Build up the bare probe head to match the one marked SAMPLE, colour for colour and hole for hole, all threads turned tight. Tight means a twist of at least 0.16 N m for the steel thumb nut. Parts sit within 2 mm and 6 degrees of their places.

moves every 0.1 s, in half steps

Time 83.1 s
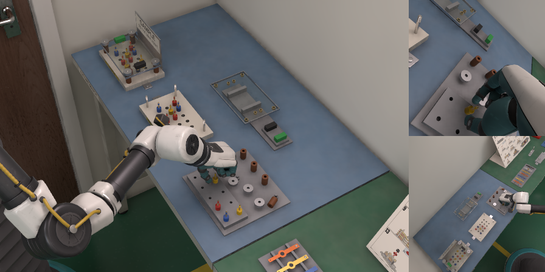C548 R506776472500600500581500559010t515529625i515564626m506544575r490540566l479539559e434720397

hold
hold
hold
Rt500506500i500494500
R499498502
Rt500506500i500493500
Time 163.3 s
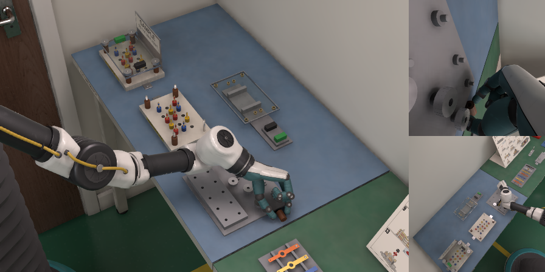C548 R544782451529571435591500541011t515529624i516565626m506543574r490540566l478539560e441720436

R496500499
hold
hold
R498496500
hold
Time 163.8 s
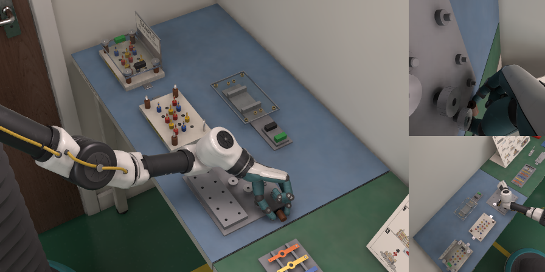C548 R544783451529571435591500541011t515529624i516565626m506543574r490540566l478539560e441720437

hold
Rt500502501i500495500
Rt500503501i500493500
Rt500504500
Rt500506500i501493500
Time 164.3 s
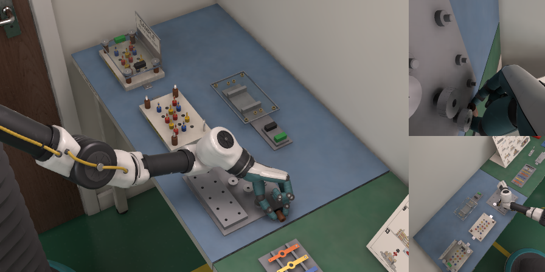C548 R544783451529571435591500541005t515531625i516560626m506543574r490540566l478539560e441720437

Rt500506500i501493500
Rt500504499i501494498
Rt501508497i501490496m500500497r500500498l501500498
Rt502512495i502487494r500500497
Ri502489496m500500497l501501497
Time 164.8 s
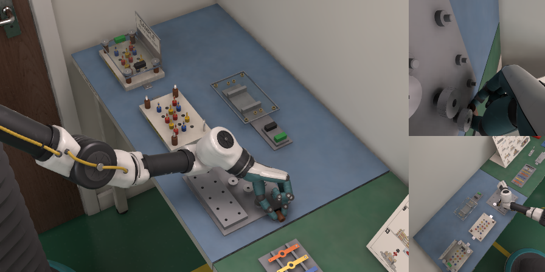C548 R544783451529571435591500541003t515532624i516557626m506543572r490540564l479539558e441720437

Rt502514496i502488496m500500497r500500497
Rt501513497m500500497r500500497l501501497
Ri502487496m500500497
Rm500500497r500500497l500500498
Rm500500497l500500498
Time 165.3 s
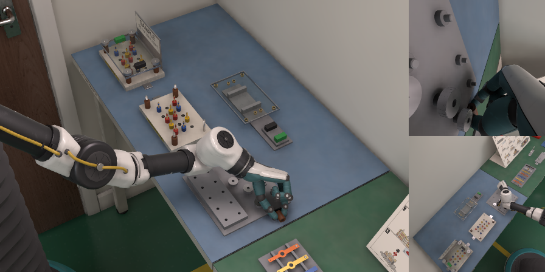C548 R544783451529571435591500541003t515533625i516557626m506544568r490540560l479540555e441720437

R498488499
R498470499t502513496i502487495m500500497r500501497l500501498
R498444499
R496418499
R488410511505500503500m500501498r500501499l500501499
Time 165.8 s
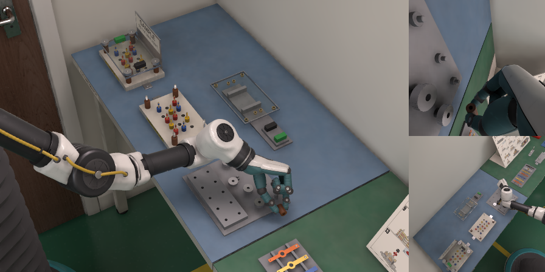C548 R544774451529571436591500541003t515532625i516557626m506544564r490541557l478541552e441721431

R470428538521500509500
R452454565537502516500
R441476580550502521500r499501499
R438486585557502524500
R437492583562502527500
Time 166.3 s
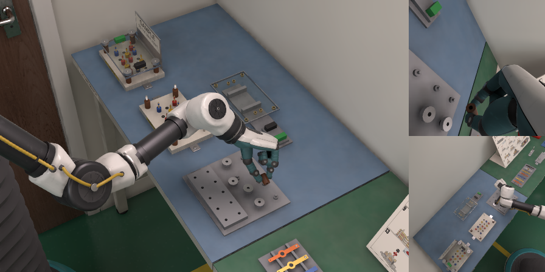C548 R535764464520588456592499540003t515533625i516557626m506545563r490542556l478542551e440722424

R439492580566502528500
R439494580569502529500
R441496580569502531500
R441498580569502531500
R441500580569504529500
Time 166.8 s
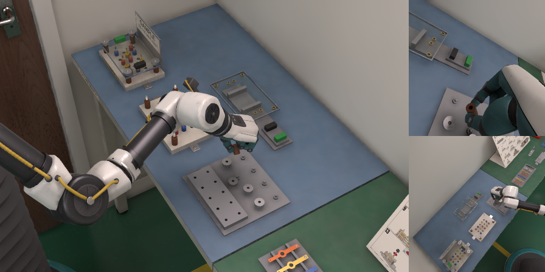C548 R518764488495599515592499538003t515533625i516557626m506545563r490542556l478542551e440722415

R439502580566504528500
R439504582562502527500
R443502579557502524500
R449502570547502518500
R459502553534502513500
